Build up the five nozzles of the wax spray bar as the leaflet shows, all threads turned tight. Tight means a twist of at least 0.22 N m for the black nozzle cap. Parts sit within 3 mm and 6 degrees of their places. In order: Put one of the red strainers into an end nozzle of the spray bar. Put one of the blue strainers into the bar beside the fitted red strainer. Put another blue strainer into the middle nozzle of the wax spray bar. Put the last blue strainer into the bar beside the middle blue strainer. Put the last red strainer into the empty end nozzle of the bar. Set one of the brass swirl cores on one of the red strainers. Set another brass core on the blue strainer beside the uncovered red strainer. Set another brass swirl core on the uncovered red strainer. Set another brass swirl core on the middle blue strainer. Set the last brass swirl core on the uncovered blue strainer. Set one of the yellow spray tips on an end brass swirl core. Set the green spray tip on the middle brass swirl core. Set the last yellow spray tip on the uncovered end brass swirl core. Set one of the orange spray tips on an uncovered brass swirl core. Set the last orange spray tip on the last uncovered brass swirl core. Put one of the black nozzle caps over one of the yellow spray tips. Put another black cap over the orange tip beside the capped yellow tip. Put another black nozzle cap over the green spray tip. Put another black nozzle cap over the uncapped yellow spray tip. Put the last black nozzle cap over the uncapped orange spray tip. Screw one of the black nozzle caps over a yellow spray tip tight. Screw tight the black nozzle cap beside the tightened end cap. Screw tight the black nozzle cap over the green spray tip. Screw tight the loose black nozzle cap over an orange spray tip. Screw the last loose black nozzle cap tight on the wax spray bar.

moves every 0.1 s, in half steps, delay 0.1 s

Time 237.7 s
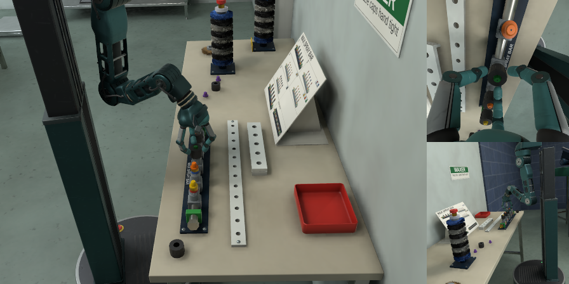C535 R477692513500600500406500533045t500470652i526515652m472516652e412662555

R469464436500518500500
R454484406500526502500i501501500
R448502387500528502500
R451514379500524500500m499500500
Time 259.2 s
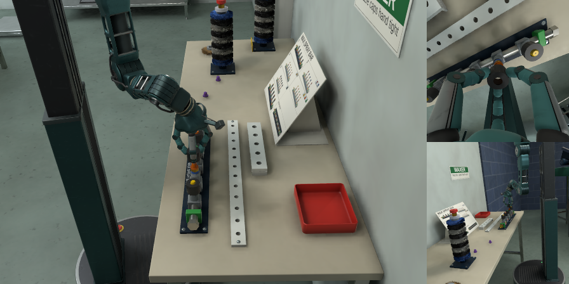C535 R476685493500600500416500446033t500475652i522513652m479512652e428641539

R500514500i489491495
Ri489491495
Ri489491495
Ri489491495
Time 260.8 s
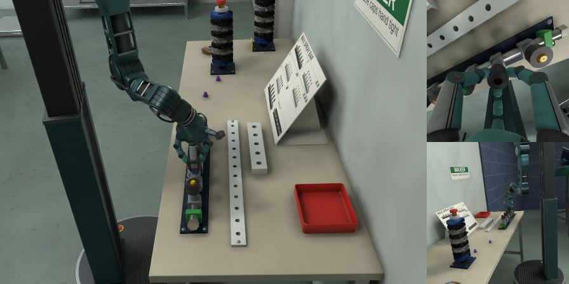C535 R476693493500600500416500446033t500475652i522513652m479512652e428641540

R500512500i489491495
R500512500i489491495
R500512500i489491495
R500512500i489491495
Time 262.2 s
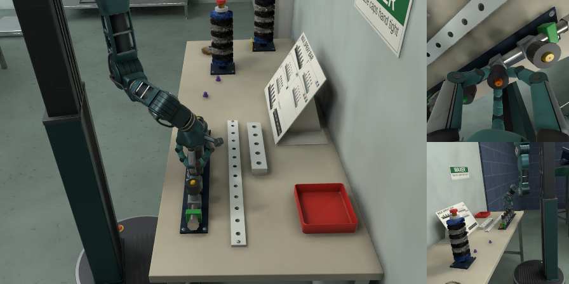C535 R477697493500600500408500460033t500475652i522513652m479512652e427641542

R500502498500588500500i489491495
R500502500498590500500i489491495
R500502500498590500500i489491495
R500502498498586498500i489491495
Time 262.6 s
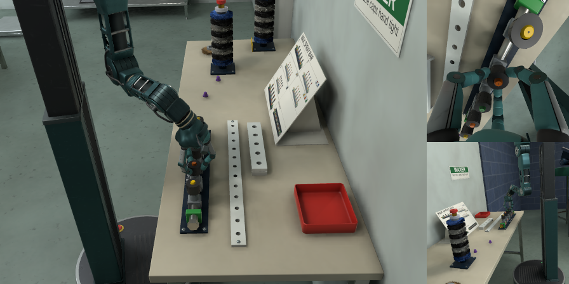C535 R477697493499600500402499519033t500475652i522513652m479512652e422641549

R500502498500572498500i489491495
R500502500500552500500i489491495
R500502498498528500500i489491495
Ri489491495
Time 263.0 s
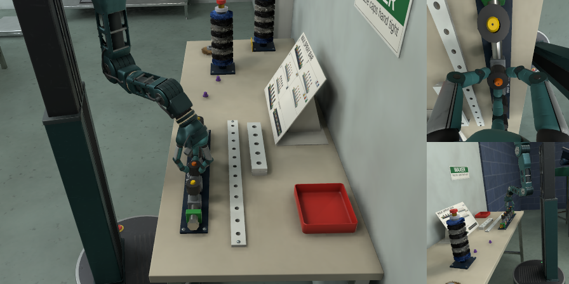C535 R477697493500600500420500560033t500475652i522513652m479512652e418641552

Ri489491495
Ri489491495
R500500500i489491495
Ri489491495
Ri489491495
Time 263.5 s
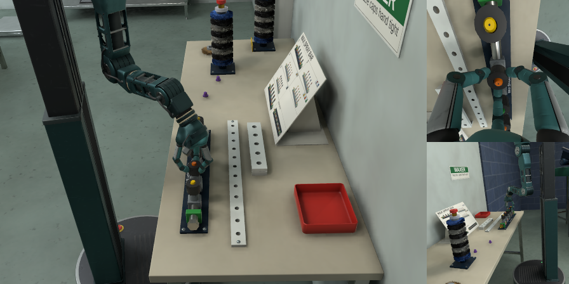C535 R477697493500600499421501561033t500475652i522513652m479512652e418641553

Ri489491495
Ri489491495
R500500500i489491495
Ri489491495
Ri489491495m512492495
Ri490491495m512493495
R500500500500498500500t500505498i495496498m506496498
R500502498500494500500t500499500i500500501m500500499
R500502498502494500500i501500500m499500500
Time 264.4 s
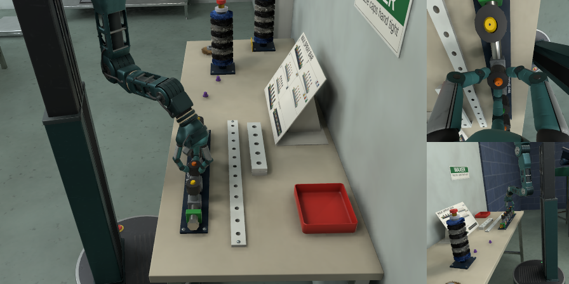C535 R477697493500600499420500560033t500475652i522513652m479512652e418641553

Rt500498500i501501500m499501500
R500502500500498500500t500498500i502501499m499501500
R500500500t500497500i503502500m497502500
R500490500t500495500i505503500m494504500
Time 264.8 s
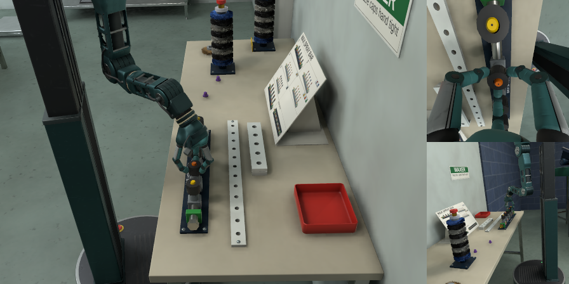C535 R477697493500600500419500558037t500473652i524514652m477513652e418641552

R500474500t500495500m495503500
R506452497500494502500
R513432492503484506500
R533428482506470509500
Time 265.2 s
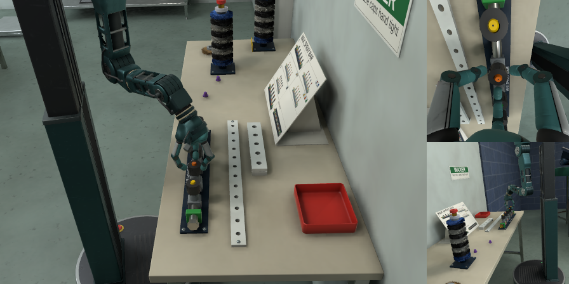C535 R477692493500600500418500557049t500468652i528516652m472516652e419641552

R556442470509456515500
R573460463507448517500
R579474464505448517500
R570490472505454515500
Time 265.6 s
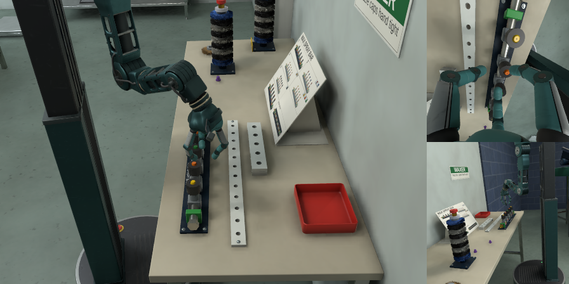C535 R486680488490600502406490532049t500467652i529516652m471517652e432640538

R557504480504462513500
R536516488501472508500
R519520493501484504500
R506518497500492502500
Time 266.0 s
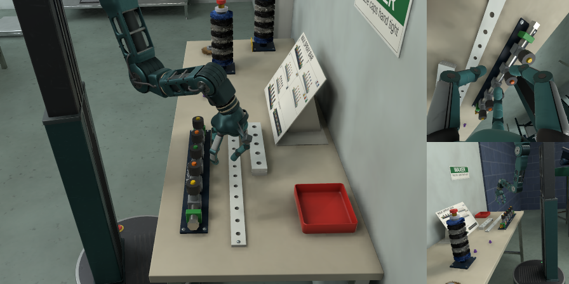C535 R498680483480598501402480504049t500467652i529516652m471517652e445636527

R502508500
hold
hold
hold
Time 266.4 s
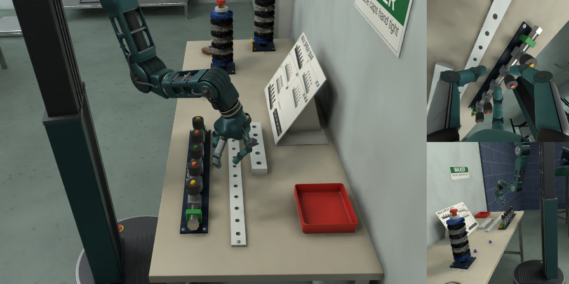C535 R499682482479598500402479501049t500467652i529516652m471517652e446636526

B499500505
B495500516
B490500533
R498500502 B485499550
B481499563
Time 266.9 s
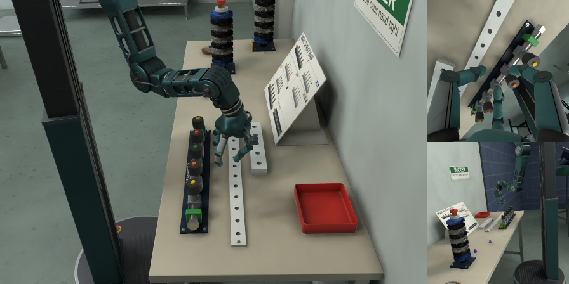C535 R500683486479598499402479497049t500467652i529516652m471517652e445636527

B479499570
B478499573
R500500500 B478498574
B479499569
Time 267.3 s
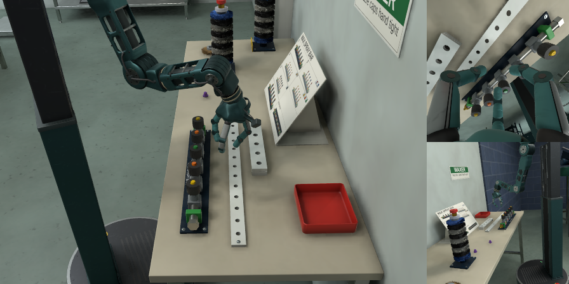C535 R501682503480598495405479478049t500467652i529516652m471517652e439636533

B482499559
B486499546
R502500500 B491499532
B495500514
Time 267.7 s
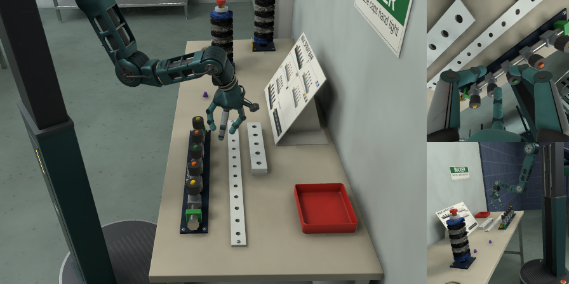C535 R499682519481598492410479462049t500467652i529516652m471517652e433636538

R504500497 B492500498
B481500486
B466500476
B452501468
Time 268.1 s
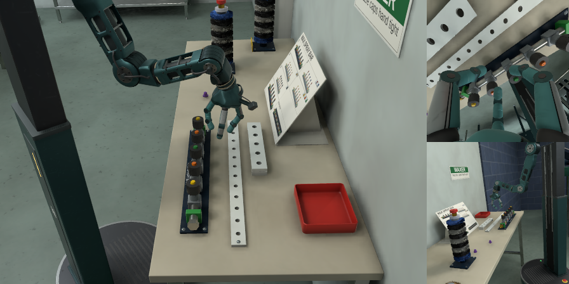C535 R497683518480598491411479461049t500467652i529516652m471517652e430636536

B443502462
R491496493 B438502459
B438502460
B441502462
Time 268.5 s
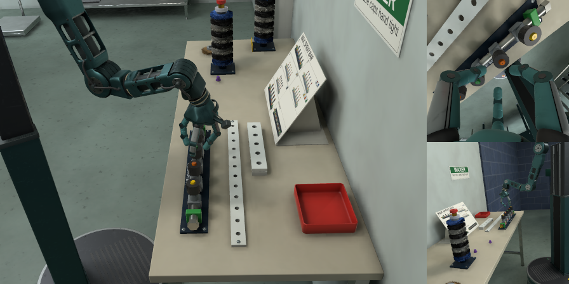C535 R475682494480598494407479470049t500467652i529516652m471517652e411636520

B449502467
B460501475
B475501484
R505502503
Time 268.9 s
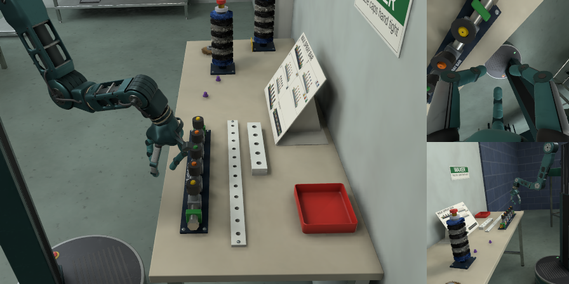C535 R452682475480598496404479479049t500467652i529516652m471517652e391636506

hold
R509504507
hold
hold
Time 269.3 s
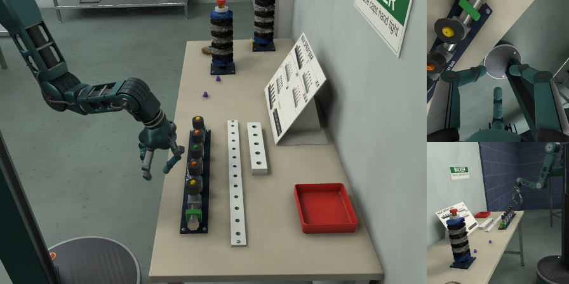C535 R450682473480598496404479480049t500467652i529516652m471517652e389636504

hold
R504498497500486500500
R520500501500466500500
R541500503500436502500
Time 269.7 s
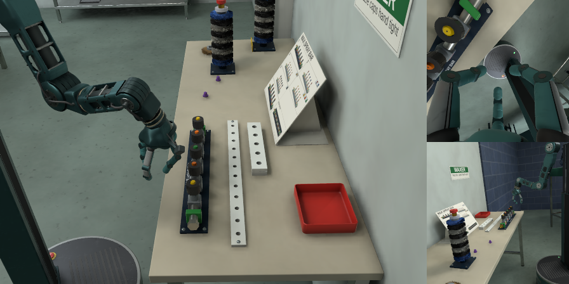C535 R450682473480598495405479477049t500467652i529516652m471517652e389636504

R553500501498410502500
R561500500498390500500
R560504498500384500500
R562508497500380500500
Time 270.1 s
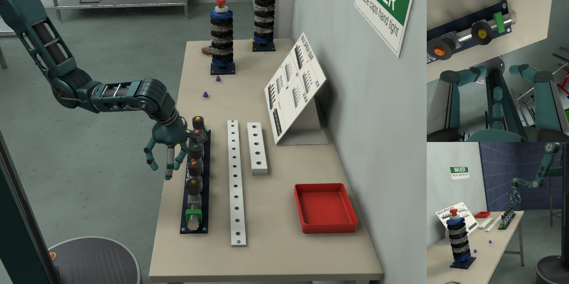C535 R460683473485597483433477429049t500467652i529516652m471517652e399631500

R563514499500380500500
R555526501498384500500
R544540499498388498500
R524552498500392498500
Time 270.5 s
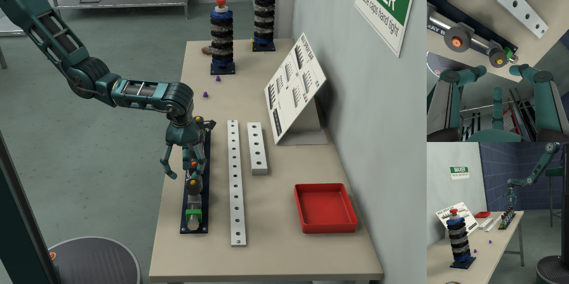C535 R472686472502597477508477403049t500467652i529517652m471517652e413621496

R508552499500394498500
R496536501500392500500
R496516499500390500500
R500502498500388500500
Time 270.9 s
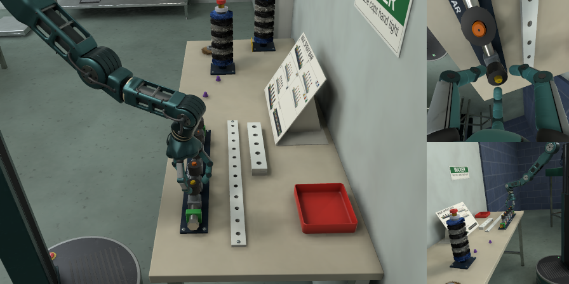C535 R476695472518597484573476436049t500467652i529517652m471517652e421614495

R500500500500382500500
R502496500500380500500
R500496500500380500500
R500494498500380500500
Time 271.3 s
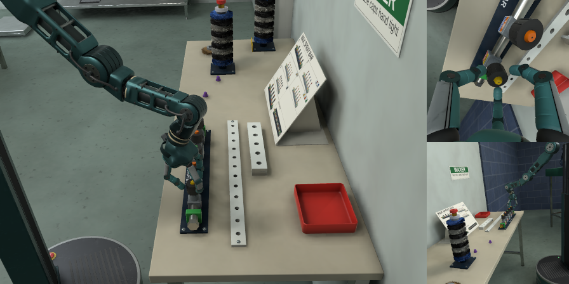C535 R476695472524597503597475509049t500467652i529517652m471517652e421614496

R500496498500382500500
R502498500498380500500
R502500500498380500500
R502500500500380500500
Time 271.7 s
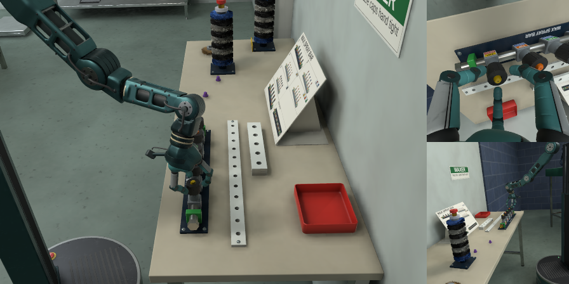C535 R476694472514597520557475578049t500467652i529517652m471517652e418617498

R502502500500382500500
R502504502500382500500
R500504502500382498500
R500504502500390498500
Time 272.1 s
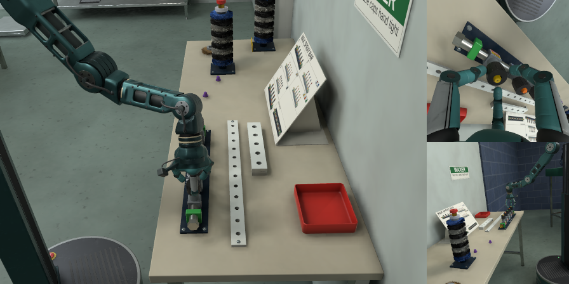C535 R476695472494597524480475595049t500467652i529517652m471517652e416620499

R500504500500402498500
R502502500500428500500
R500502500500454500500
R500500500500478500500
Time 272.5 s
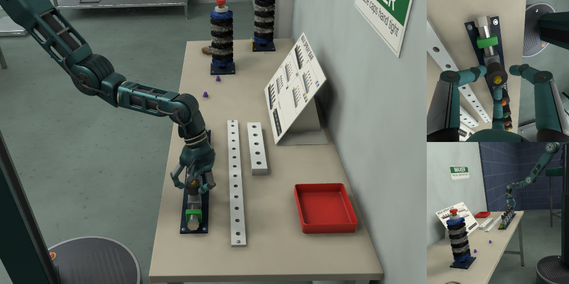C535 R476695472481597515424476561049t500467652i529517652m471517652e414621498

hold
hold
R498500500500500500500
hold
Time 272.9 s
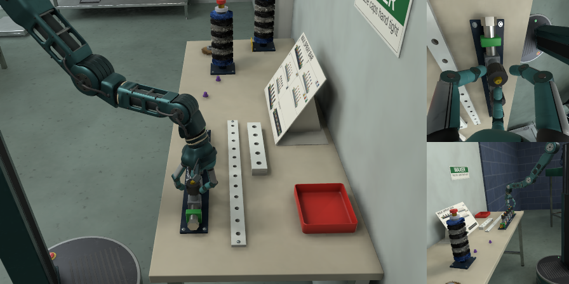C535 R476695472480597513419476553049t500467652i529517652m471517652e414621498

hold
R500502502500504500500t500501500i498499500m502499500
R500502502500508500500t500504500i496498500m504498500
hold
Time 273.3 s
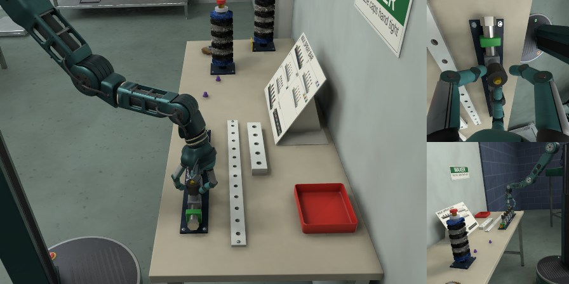C535 R476696472480597514420476554048t500468652i528516652m472516652e414621498

R500500500t500504500i496498500m504498500
Rt500501500i496498500m504498500
Rt500499500i496498500m504498500
Ri496498500m504498500
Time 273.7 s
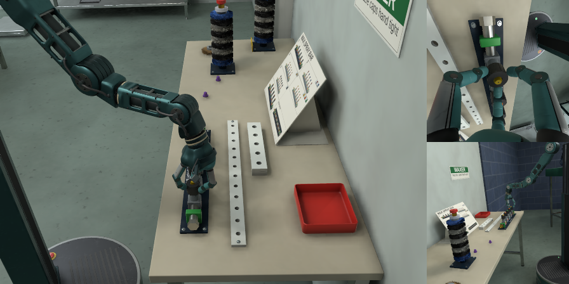C535 R476696472480597514421476556039t500471652i523513652m477514652e414621498

R498500500500504500500i496498500m504498500
R498500500500522500500i501500500m504498500
R500500500500548500500t500504499i495497498m505497498
R498500498500578500500t500508498i490494495m510494495
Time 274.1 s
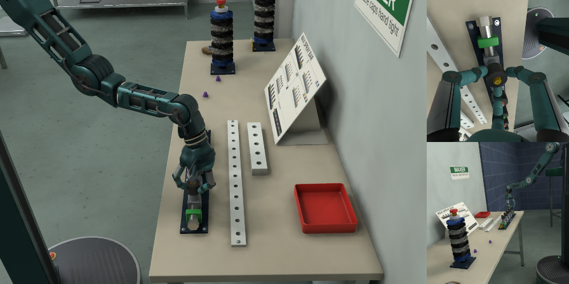C535 R476696472482597516426476563037t500469652i522513653m479512653e414621499

R498500498500602500500t500509497i489494495
R498500498500614500500
R498500498500618502500i491495496
R496500499500618502500i490494496m510494495
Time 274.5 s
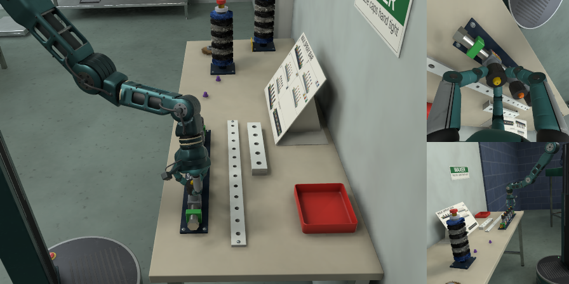C535 R476696472497597524486476596034t500471652i520512652m480512652e415620499

R496500499500618500500t500509497i489494495m512493494
R494500501500618500500t500510497i488493495m513492494
R494498501500618502500i486492494m514492493
R494498501502618502500
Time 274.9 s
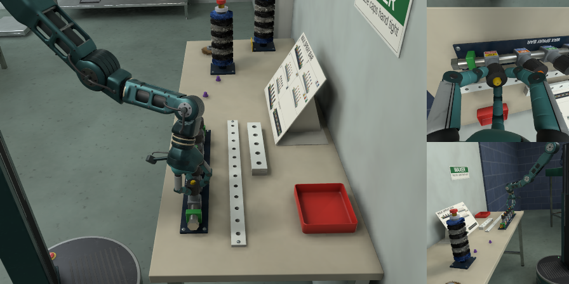C535 R476696472516597518561476575033t500472652i520512652m480512652e418618498

R494500503502618502500
R494500503502618500500t500510496
R495500505502618500500
R495500505502618500500
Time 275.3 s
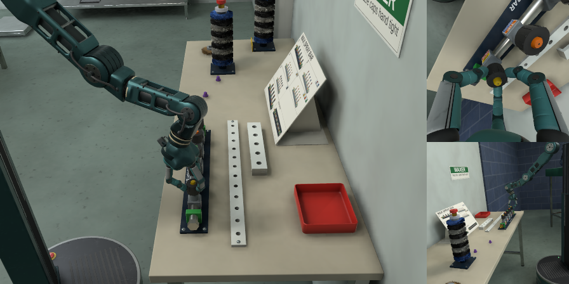C535 R476696472525597500597475506033t500472652i520512652m480512652e421614496

R495500505502618500500
R497500505502620500500
R497500507504620499500
R497498507504618499500
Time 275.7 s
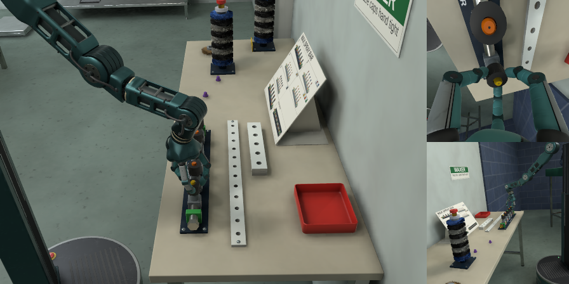C535 R476696471517597482569475432033t500472651i520512652m480512652e421613495

R499500506502618498500
R499500506502620498500i485493493m514492493
R501498506502620498500
R501500504502618498500
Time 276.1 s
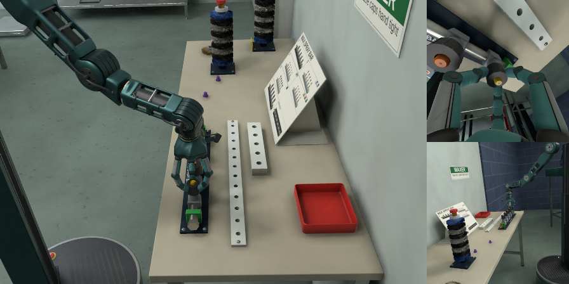C535 R476696471499597475496475403033t500472651i521512652m480511652e419616495

R501500504502618498500i485493492
R503500504500618498500i485493493
R503500504500620498500i485493493
R502500502500618498500i485493493m513493493
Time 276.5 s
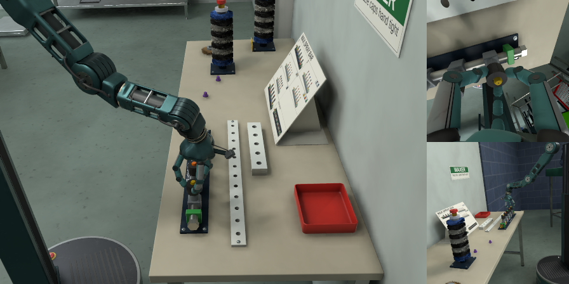C535 R476696471480597484426475438033t500471651i520512652m480511652e416619496

R502500502500616498500i485493493
R502500502500600498500i485493493
R502498502498578498500i486493493
R502498502498544498500i486493493
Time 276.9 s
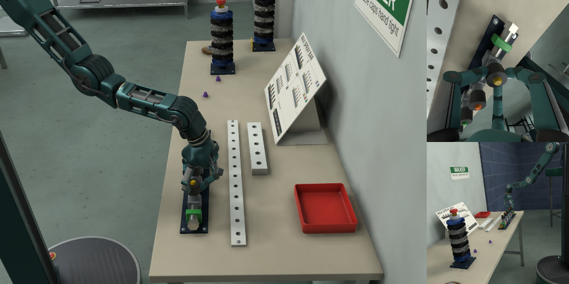C535 R475696472475597502403475505033t500471651i520512652m480511652e414621497

R502498502500518498500i486493493
Ri486493494m513493494
Ri485493494
Rt500508497i489495495m510495495
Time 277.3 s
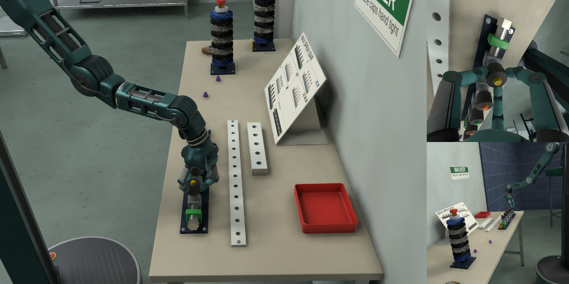C535 R476696472476597505405476518033t500471651i520512652m480511652e413621498

R502498502500504500500t500503499i496498498m504498498
R502498502500506500500t500499500i501500500m499500500
R502498502500506500500t500499500
R502500502500498500500t500498500i501501500m499501500
R500500502500478500500t500498500m498501500
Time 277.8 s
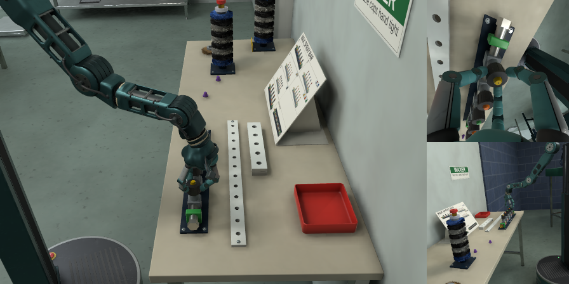C535 R476696472476597505405476521037t500470652i522513652m479512652e413621498

R500500502500452500500i501500499
R498498500500422500500t500501500
R498496502500398500500t500503500
R498494502500384500500
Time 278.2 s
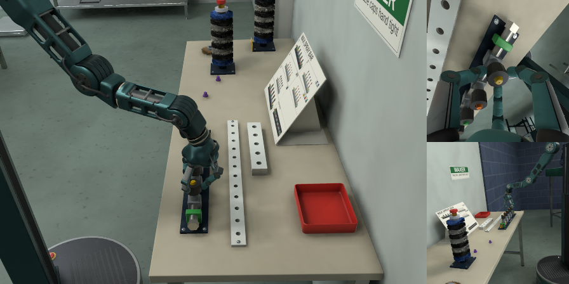C535 R476696472476597498403475491040t500468652i524514652m477513652e414621497

R498494502500382500500
R498496500500380500500i499499500
R500498500500380500500
R498500500500380500500i498499500
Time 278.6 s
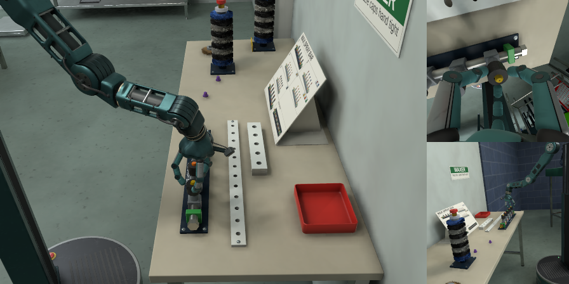C535 R475695472485597480441475423039t500471652i524514652m477513652e415619496

R498502500500380500500
R498502500502380500500
R498504500500380502500i498499499
R498504500500382502500
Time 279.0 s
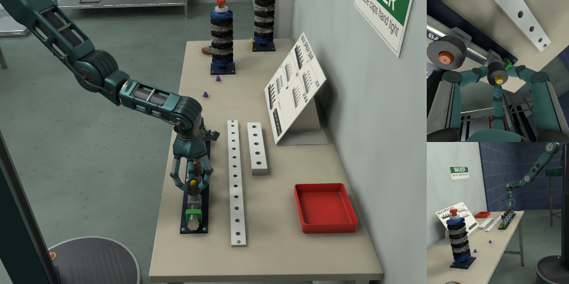C535 R476696472506597476519475405039t500471652i524514652m477513652e418616495

R498504500500382502500i498499499
R498502500500380500500
R498500500500380500500
R498498498500380500500
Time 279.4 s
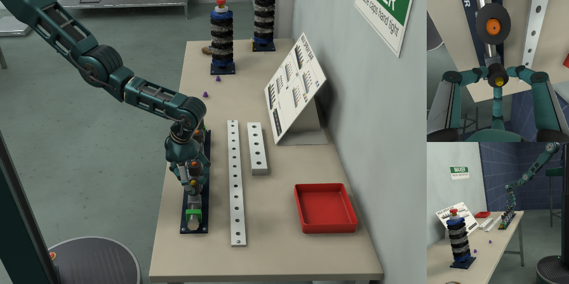C535 R476696472521597488584475451038t500471652i523513652m477513652e421613495

R500496498500380500500
R502496500500380500500
R502496500500382500500m501499499
R502496500498382500500m502499499
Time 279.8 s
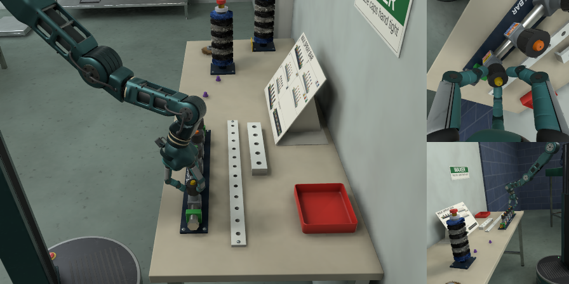C535 R476696472523597508592475530038t500471652i523513652m476514652e420615496

R500496500498380500500i501500501
R502498500500380500500
R502500500500380500500
R502502500500380500500
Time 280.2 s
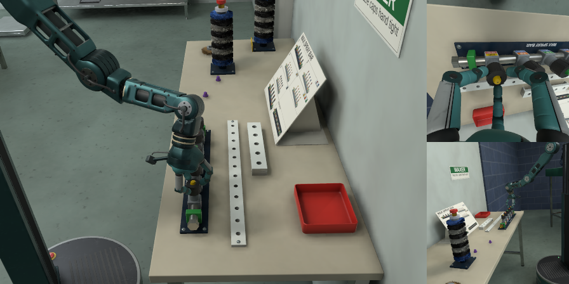C535 R476695472510597523539475589038t500471652i523513652m477513652e418618498

R502504502500382500500
R502504502500382498500
R500506502500384498500
R500504502500400498500
